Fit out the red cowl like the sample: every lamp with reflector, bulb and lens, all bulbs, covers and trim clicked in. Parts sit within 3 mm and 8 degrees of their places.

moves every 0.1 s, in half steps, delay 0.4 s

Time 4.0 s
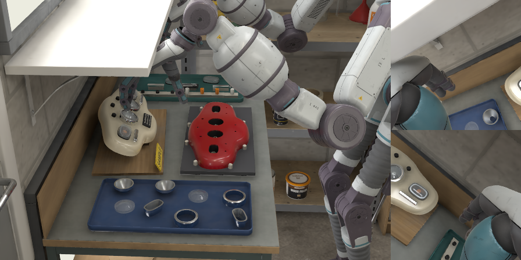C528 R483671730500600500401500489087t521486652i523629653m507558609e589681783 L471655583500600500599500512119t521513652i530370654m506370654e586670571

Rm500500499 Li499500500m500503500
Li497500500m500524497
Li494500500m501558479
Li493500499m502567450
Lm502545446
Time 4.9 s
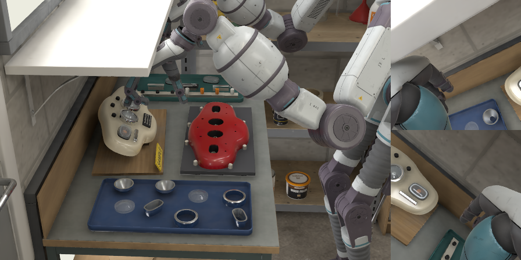C528 R483671730500600500401500489085t521486652i522629653m509554593e589681783 L471655583500600500599500512088t521514652i523373654m507439618e586670571

Lm500500499
R506502493 L506504500
R515506481 L518514501
R528514464 L537528499
R540518446 L558542500
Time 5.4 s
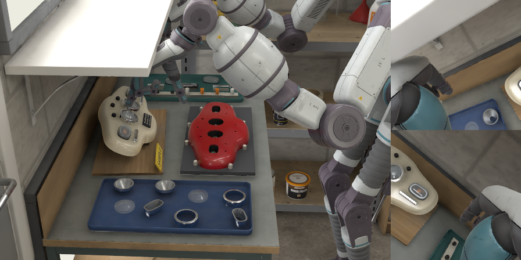C528 R483671730500600500401500489085t521486652i522629653m509554593e589681783 L471655583500600500599500512083t521514652i522374654m508445593e586670571

R544520439 L572552500
R537516452 L581558500
R522510470 L582558500
R509506488 L582560502
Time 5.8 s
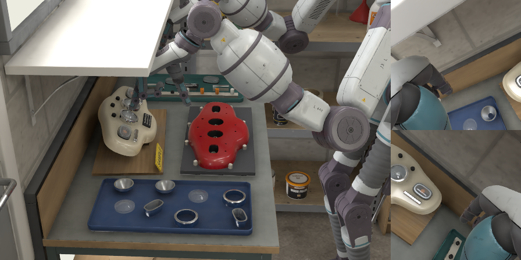C528 R486672726500600500401500489085t521486652i522629653m509554593e591683781 L474658583500600500599500512083t521514652i522374654m508446593e590673571

L580560502
L581562500
L581560500
L579556499
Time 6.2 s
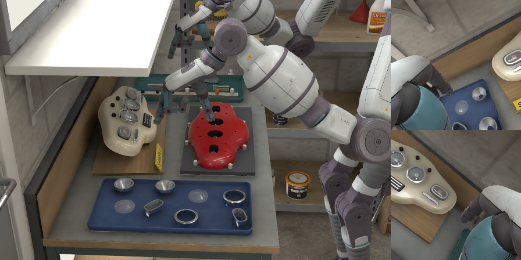C528 R493676716499600500401499489085t521486652i522629653m509554593e595686777 L491670583499600500599501512083t521514652i522374654m508446593e609681570

L566548500
R500500500 L547536502
L529522501e536506511
hold
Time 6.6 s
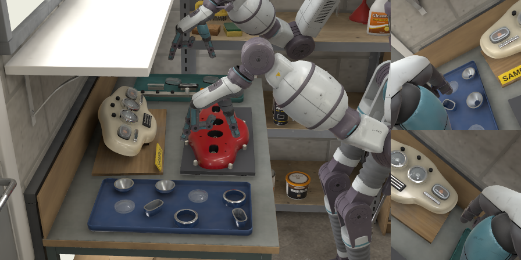C528 R494676716500600500401500489085t521486652i522629653m509554593e595686777 L507682583499600500599501512083t521514652i522374654m508446593e631686570

L502504500
hold
hold
hold
